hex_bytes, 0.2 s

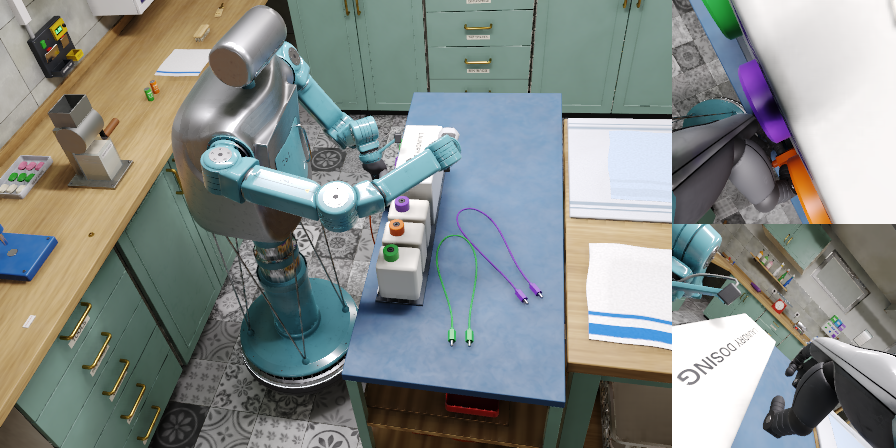R 139 1113 1350, 10 94 33, 24 -35 91, 21, tips 17 22 106, 17 72 108, 6 43 74. L -30 1233 1310, 16 41 -90, -5 -90 -42, 6, tips 15 -33 105, 18 -62 108, 6 -45 62. Base. Camera 2158, -10 69 71, 99 15 0

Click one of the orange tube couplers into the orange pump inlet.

7C77E96CD7366E48F6C798008008008008008008008008007FD7FA78D800800800DFB80E8478037FE7B5801800813845800800800
